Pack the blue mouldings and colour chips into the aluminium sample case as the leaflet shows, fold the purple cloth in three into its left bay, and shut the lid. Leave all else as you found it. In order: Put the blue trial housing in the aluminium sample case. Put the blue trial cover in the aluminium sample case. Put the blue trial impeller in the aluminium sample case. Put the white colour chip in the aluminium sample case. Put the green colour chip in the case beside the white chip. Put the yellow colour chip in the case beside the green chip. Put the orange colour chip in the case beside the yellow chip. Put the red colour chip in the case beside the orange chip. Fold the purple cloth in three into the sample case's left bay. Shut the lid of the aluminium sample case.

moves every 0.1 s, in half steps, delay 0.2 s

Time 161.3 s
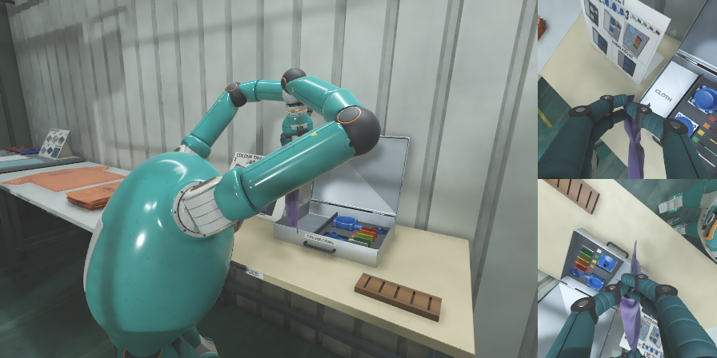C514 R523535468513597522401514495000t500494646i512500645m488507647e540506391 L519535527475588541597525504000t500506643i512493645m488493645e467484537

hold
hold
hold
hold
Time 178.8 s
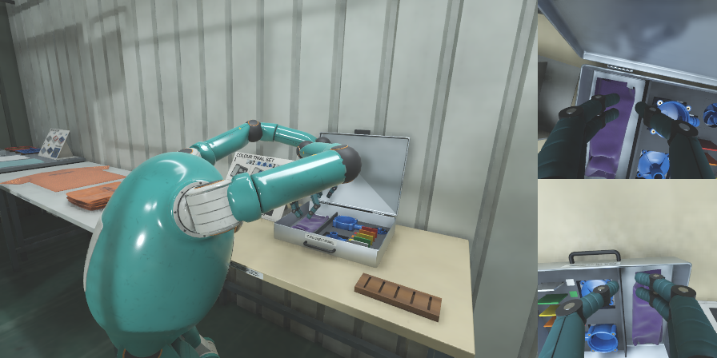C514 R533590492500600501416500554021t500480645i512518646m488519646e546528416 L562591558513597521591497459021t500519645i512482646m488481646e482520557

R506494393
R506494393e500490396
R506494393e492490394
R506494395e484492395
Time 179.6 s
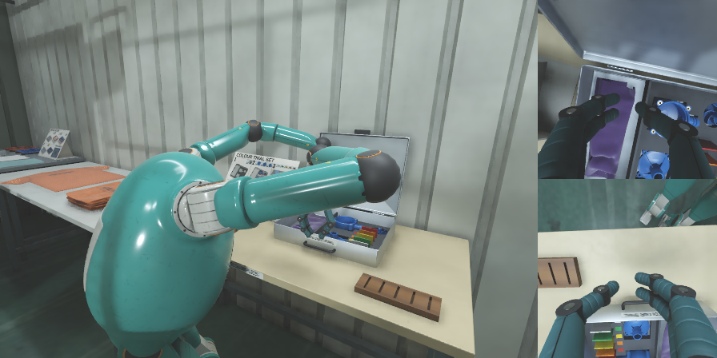C514 R536587446500600501416500554021t500480645i512518646m488519646e543525368 L562591558513597521591497459021t500519645i512482646m488481646e482520557

R506494395
R506494395
R506492393
R506492403
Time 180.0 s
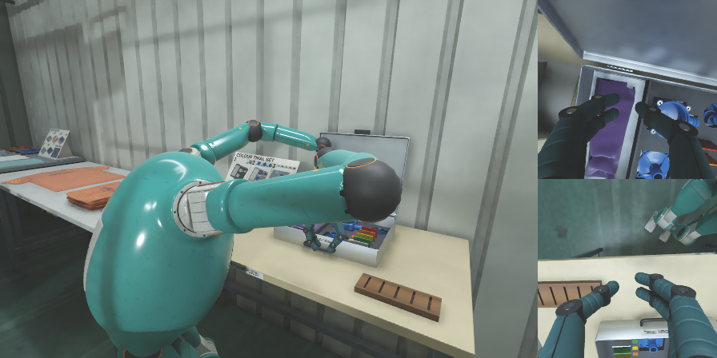C514 R537586423500600501416500554021t500480645i512518646m488519646e529525345 L562591558513597521591497459021t500519645i512482646m488481646e482520557

R503496442
R501500482
hold
R502500502
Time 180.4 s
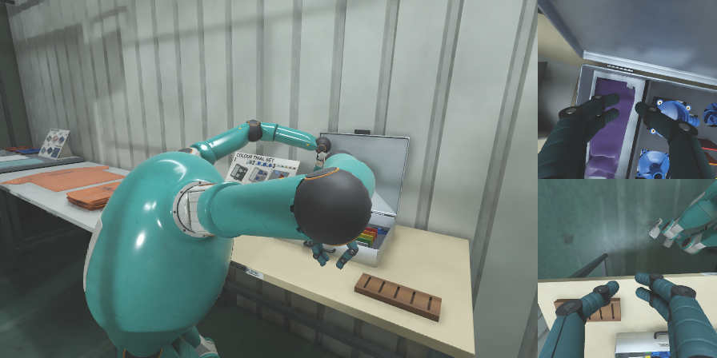C514 R538585406500600501416500554021t500480645i512518646m488519646e517524334 L562591558513597521591497459021t500519645i512482646m488481646e482520557

hold
hold
R500500500 B500500496
B501500483
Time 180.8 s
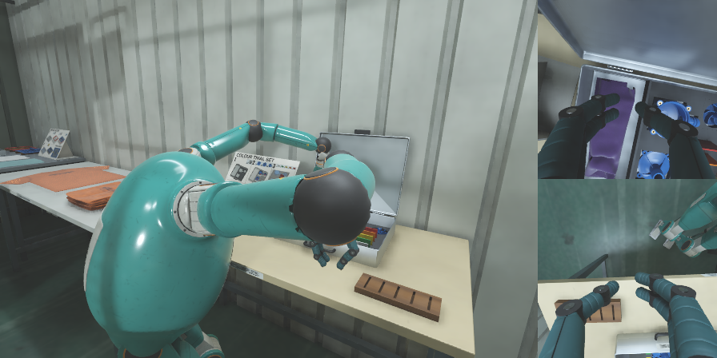C514 R538585406500600500416500554021t500480645i512518646m488519646e517524334 L562591558513597521591497459021t500519645i512482646m488481646e482520557

B501500465
B502500449
B503500440
B503500438
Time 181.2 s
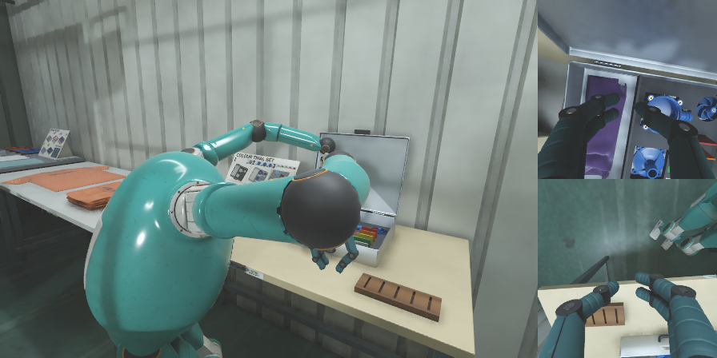C514 R535585399500600500420500560021t500480645i512518646m488519646e507524327 L570591549514597520588497452021t500519645i512482646m488481646e493520552

B502499442
B502499453
B501500469
hold
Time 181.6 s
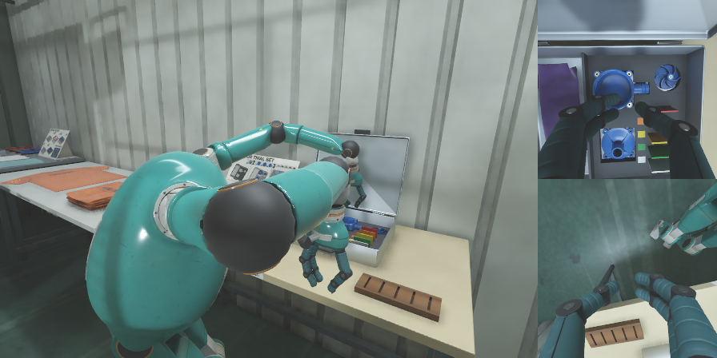C514 R526585381500600500432500573021t500480645i512518646m488519646e487524316 L588591522517597517578497437021t500519645i512482646m488481646e511520540

hold
hold
hold
hold
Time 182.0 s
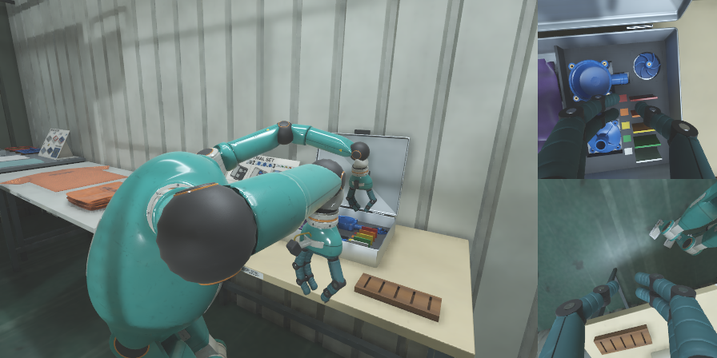C514 R524585378500600500435500576021t500480645i512518646m488519646e484524315 L590591517518597516576497435021t500519645i512482646m488481646e513520538

hold
hold
L501462524514518505500t500505500i500496500m500496500
L505424546531538512500t500513500i500487500m500488500
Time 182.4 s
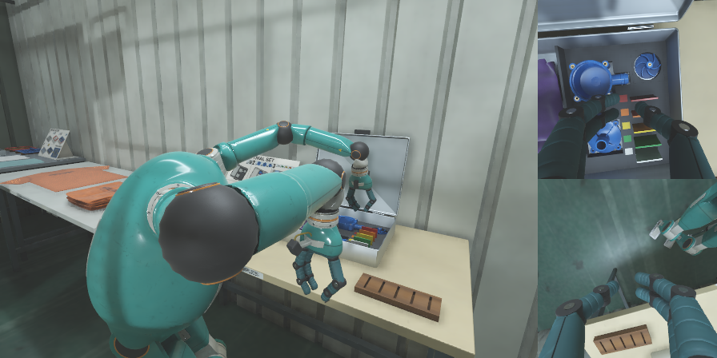C514 R524585378500600500435500576021t500480645i512518646m488519646e484524315 L590591517518597516576497435021t500519645i512482646m488481646e513520538

L505406552537546514500t500519500i500481500m500481500
L503412552537544516500
L503410554537544516500
L505412554537546514500m500496500
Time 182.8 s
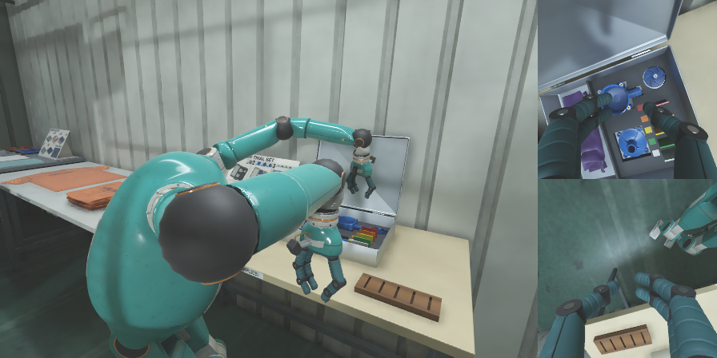C514 R524585378500600500435500576021t500480645i512518646m488519646e484524315 L591572528517592535551522417053t500536646i512466647m488466646e512514535

L503410556537546514500
L503412556537544514500
L503412554537544514500
L503412554537544514500e474464506
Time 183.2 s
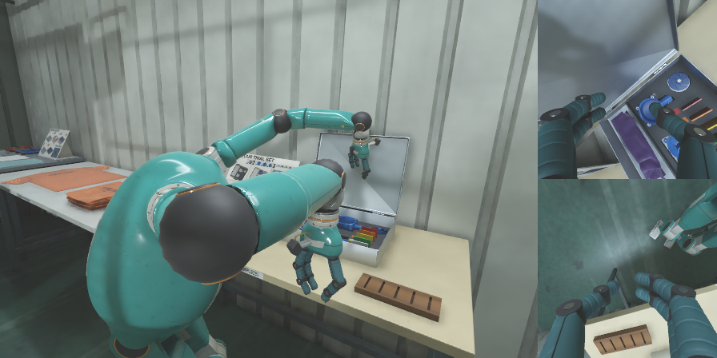C514 R524585378500600500435500576021t500480645i512518646m488519646e484524315 L593552541522582553518550415059t500539645i512462646m488462646e509507534

L503412554535544514500e471464510
L503412556535544514500
L503412556537544514500
L503418552535542514500
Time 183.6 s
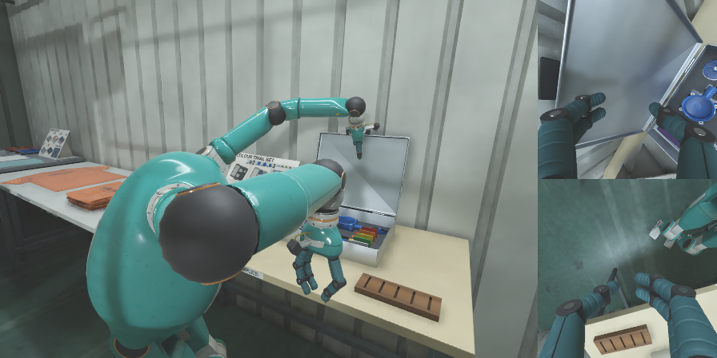C514 R524585378500600500435500576021t500480645i512518646m488519646e484524315 L594532553534569564485571431059t500539645i512462646m488462646e502500537

L502450532523526509500
L501484512
hold
L500500500500500500500
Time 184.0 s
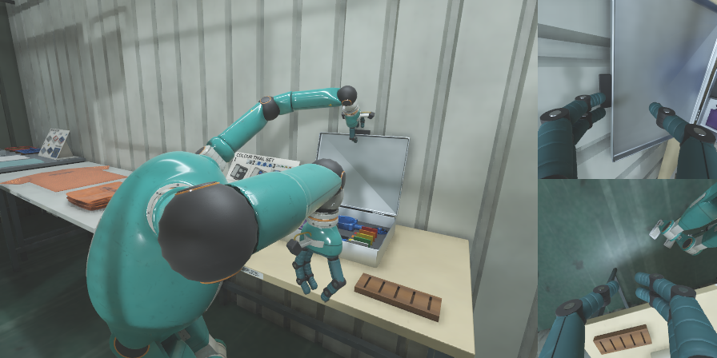C514 R524585378500600500435500576021t500480645i512518646m488519646e484524315 L594521560543561567467580449059t500539645i512462646m488462646e498497540

hold
L500500500t500496500i500504500m500504500
L507498510502500498500t500488500i500512500m500512500
L513496519506500496500t500488500i500512500
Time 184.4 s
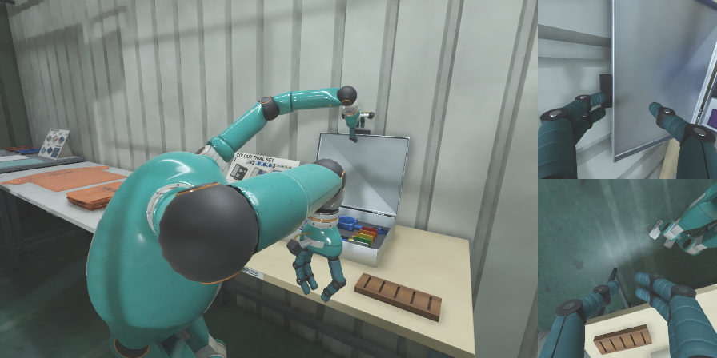C514 R524585378500600500435500576021t500480645i512518646m488519646e484524315 L594521561543561567467580449059t500538646i512463647m488462646e498497540

L515496525506500496500t500498500i500502500m500502500
L515496525506500496500t500494499i500504499m500504499
L516496527506500496500t500498500i500501500m500501500
L515496525508500496500t500494499i500505500m500504500
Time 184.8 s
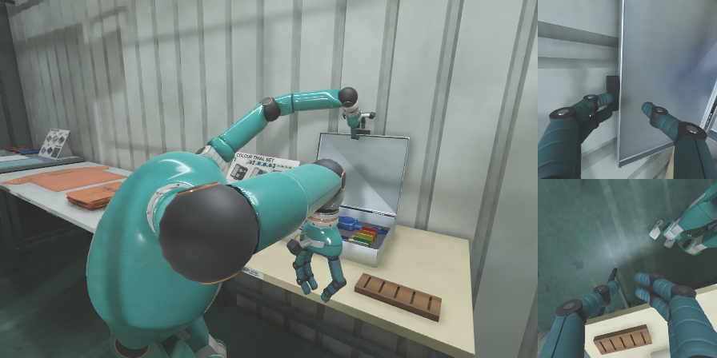C514 R524585378500600500435500576021t500480645i512518646m488519646e484524315 L597520565544557569470582452042t500530646i512471647m488471646e499498540

L515500523t500493498i500506499m500506499
L513502521504500498500t500499500i500501500m500501500
L511506517t500502501m500501500
L507510512i500499501
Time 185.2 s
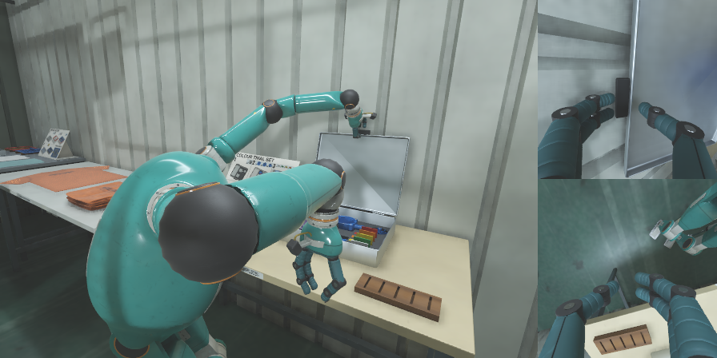C514 R524585378500600500435500576021t500480645i512518646m488519646e484524315 L601519571545553572472585455029t500523644i512476646m488476646e501500540

L504514506
L502514502
hold
hold
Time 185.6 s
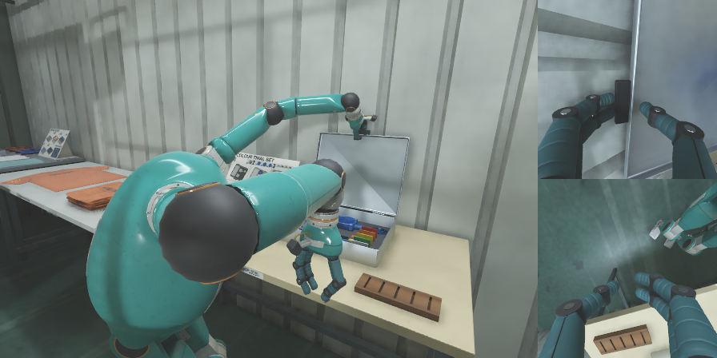C514 R524585378500600500435500576021t500480645i512518646m488519646e484524315 L602522572546552572472585456034t500526646i512475647m488475646e502502541

hold
L491500488
L483496475496500502500i500501499
L478492465i500502499m500501500
L476488461496500502500
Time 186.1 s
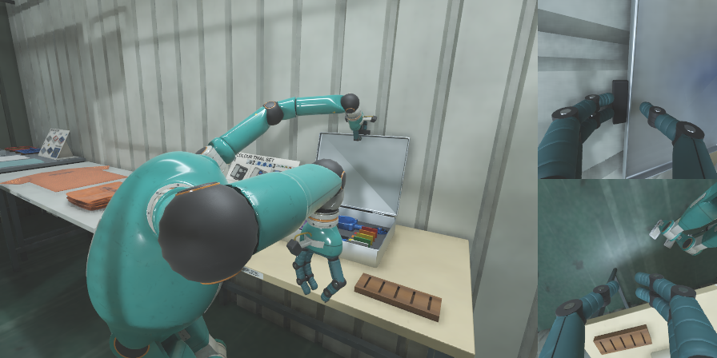C514 R524585378500600500435500576021t500480645i512518646m488519646e484524315 L600522570546553572472585456034t500526646i512474647m488474646e500500541

L473490457494500504500
L471492456494500504500
L471494454494500502500
L469494454494500504500
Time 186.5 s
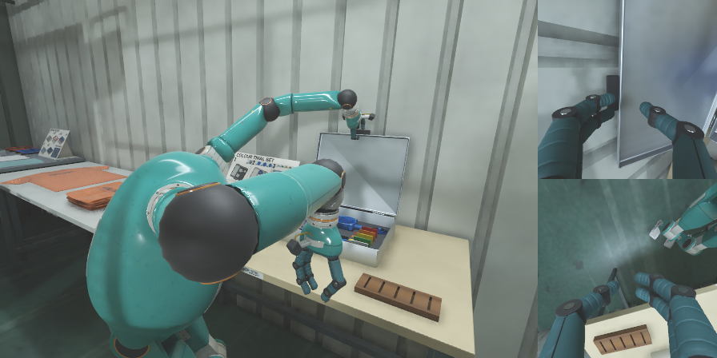C514 R524585378500600500435500576021t500480645i512518646m488519646e484524315 L595520562544556570470583453034t500526646i512475646m488475646e497497541

L469496454496500504500e486480493
L471498454496500504500
L471500456494500502500
L476502459494500502500
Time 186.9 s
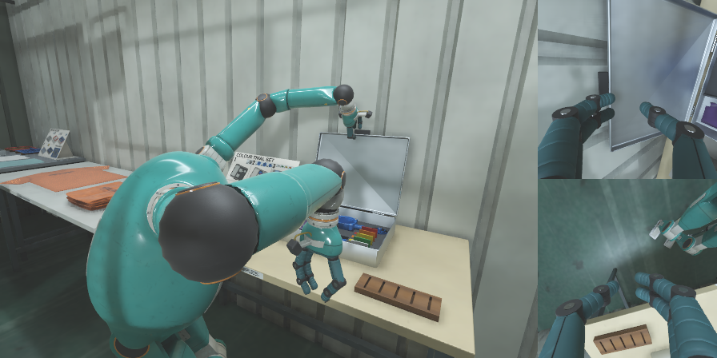C514 R524585378500600500435500576021t500480645i512518646m488519646e484524315 L588519552543559568468580450034t500526646i512475646m488475646e494493540

L485502477
L496500492
L500500500
hold
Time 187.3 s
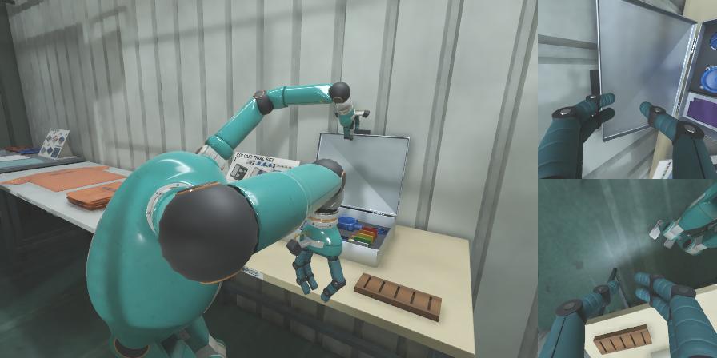C514 R524585378500600500435500576021t500480645i512518646m488519646e484524315 L584519545543562566467579448034t500526646i512475646m488475646e493491540

L500500506502500500500t500496500i500503500m500504500
L500504532510500495500t500495500i500504500
L500508562519500489500t500495500i500504500m500505500e486520543
L498510576523500485500t500499500i500500501m500501500
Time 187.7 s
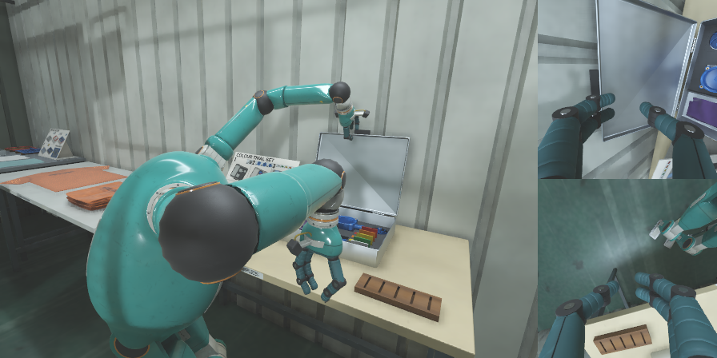C514 R524585378500600500435500576021t500480645i512518646m488519646e484524315 L584519546543561567467580449031t500524646i512477646m488476646e492492541

L499510578523500485500t500496499i500503500m500503500
L498508574523500485500t500499500i500502500m500502500e481528547
L500508572523498485500t500497499e485536547
L504510568519498487500t500501500e488528535
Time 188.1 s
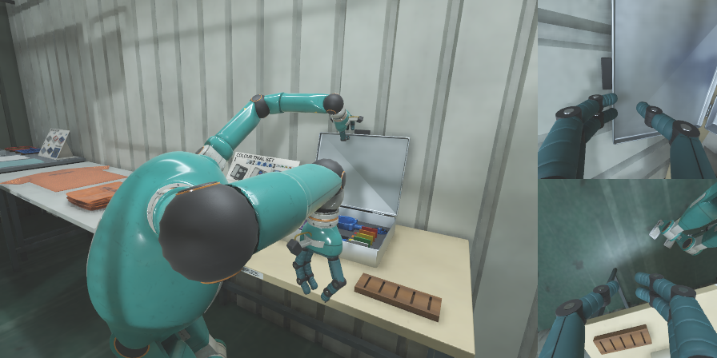C514 R524585378500600500435500576021t500480645i512518646m488519646e484524315 L584521562549544576476590463023t500520645i512479647m488480646e488497552

L505510558516500491500
L509508548510500493500
L514508537506500496500
L516510533
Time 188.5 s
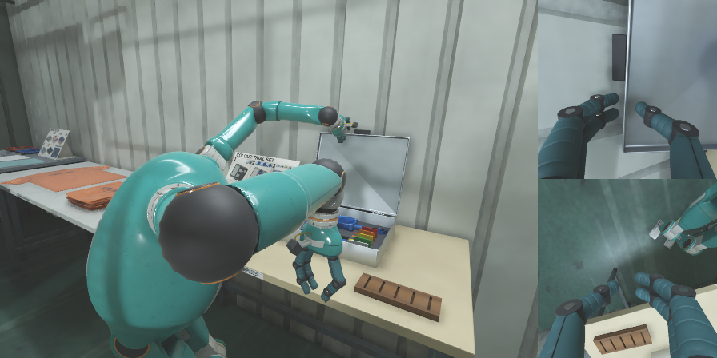C514 R524584378500600500435500576021t500480645i512518646m488519646e484524315 L585523576551529581484596476022t500520645i512480647m488481646e486502558

L516510529
L509506518
L504502504
Lt500500501
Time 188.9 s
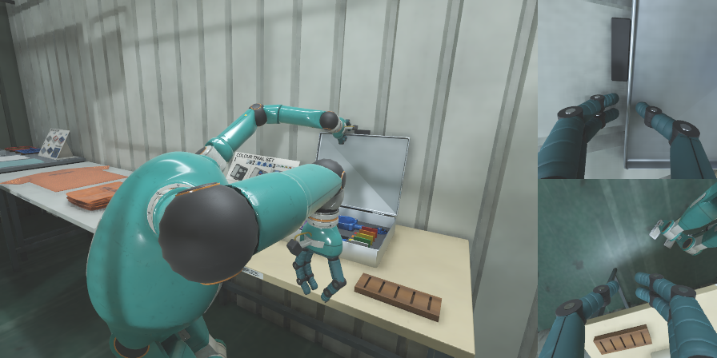C514 R524585378500600500435500576021t500480645i512518646m488519646e484524315 L588524583552527581486596477022t500520645i512480647m488481646e487504559

hold
Lt500497501i500504500m500504500
L502502504t500496500i500505500
Lt500495500m500504500
L502502506t500495500i500505500m500504500
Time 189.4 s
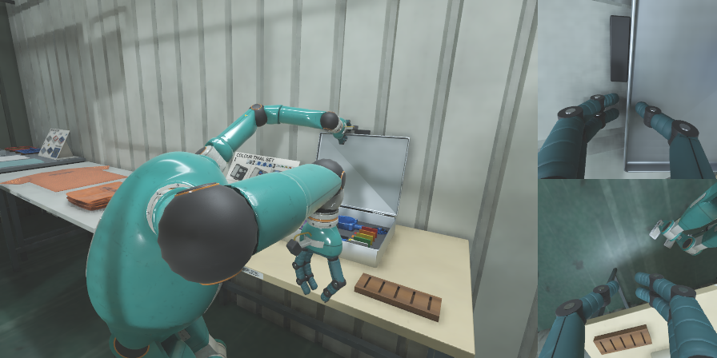C514 R524585378500600500435500576021t500480645i512518646m488519646e484524315 L588524583552527581485596477020t500519646i512482647m488483646e487504559

Lt500495500i500505500m500504500
Lt500495500i500505500m500504500
L500500504t500494500i500505500m500505500
L494498492502500498500t500495500i500505500m500505500
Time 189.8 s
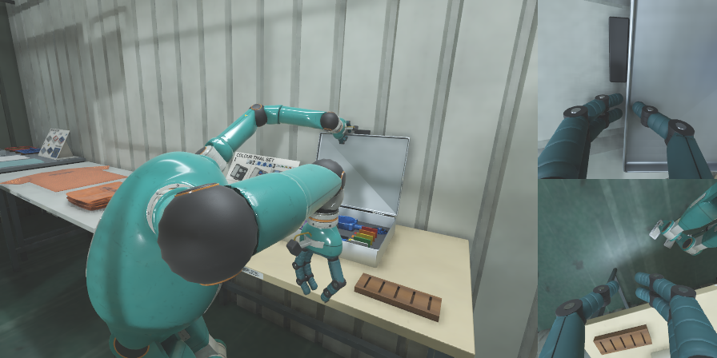C514 R524585378500600500435500576021t500480645i512518646m488519646e484524315 L588525582552527581485596477010t500515646i512488647m488487646e487504559

L485494479504500498500t500495500i500505500m500505500
L478492465506500498500t500495500i500501500m500502500
L473492457506500498500t500495497i500505497m500504498
L471492456506500496500t500488494i500510496m500509496
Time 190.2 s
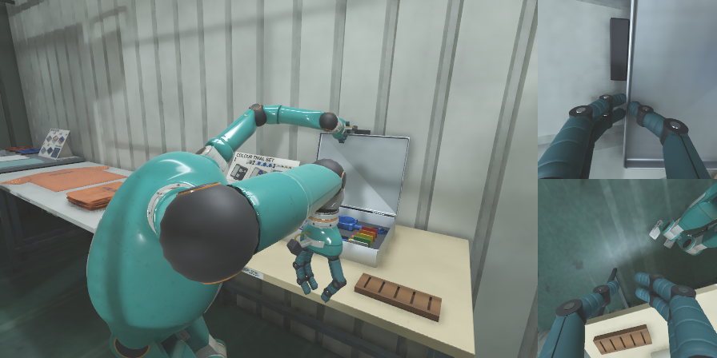C514 R524585378500600500435500576021t500480645i512518646m488519646e484524315 L586524580552525581486597479000t500509646i512492647m488492647e486503559

L471494454504498496500t500485492i500513495m500513495
L471498454504498498500m500511496
L471500454506500498500m500509496
L471500456506500498500
